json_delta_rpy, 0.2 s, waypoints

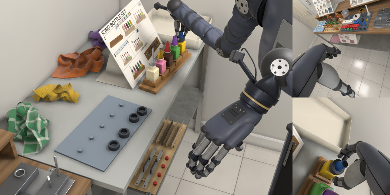R 6 -759 132, -1 0 -100, -84 -54 0, 49, tips 13 14 124, 25 78 125, 6 77 126, -10 41 59, -22 40 53. L 498 202 437, 0 0 -100, -100 0 0, 96, tips 15 12 123, 21 -106 124, 4 -106 125, -13 -107 122, -28 -104 102. Camera 856 610 997, -34 -71 -62, -90 44 0

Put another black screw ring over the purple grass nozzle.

{"right": {"position": {"x": -1.6, "y": 0.0, "z": 1.9}, "rotation": {"roll": 0.0, "pitch": -0.5, "yaw": 23.7}, "grip": 0.49, "thumb": {"thumb_x": 2.0, "thumb_y": 2.1, "thumb_z": 0.0}, "index": {"index_x": -0.5, "index_y": 0.2, "index_z": -0.2}, "middle": {"middle_x": 0.0, "middle_y": 0.6, "middle_z": 0.0}, "ring": {"ring_x": 0.0, "ring_y": -1.3, "ring_z": 4.2}, "little": {"little_x": -0.1, "little_y": -0.3, "little_z": 4.3}}, "left": {"position": {"x": -0.2, "y": -0.2, "z": 0.2}, "rotation": {"roll": 0.0, "pitch": 0.0, "yaw": 0.1}}}
